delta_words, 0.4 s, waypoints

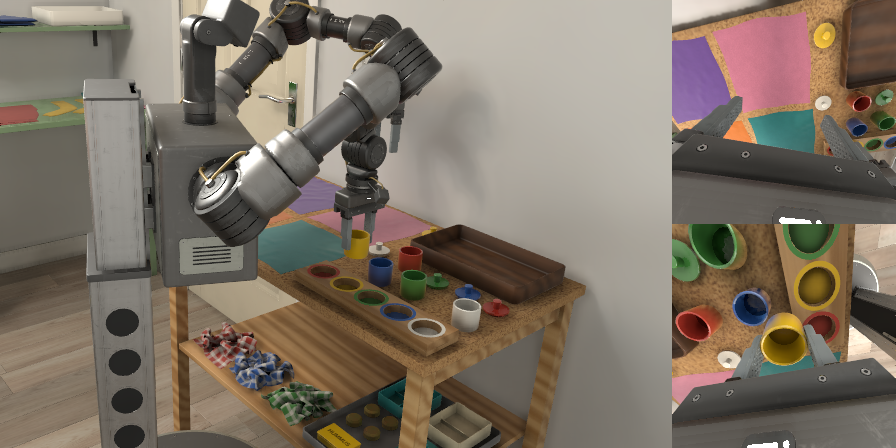R 81 586 1403, 0 100 1, -75 1 -67, 54. L 151 443 1729, 0 100 0, 31 0 -95, 110. Base. Camera 687, 2 36 93, 100 -6 0

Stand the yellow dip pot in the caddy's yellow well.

R left 17 down 11 near 68 tipaway 0 close 4 L right 0 B500500500
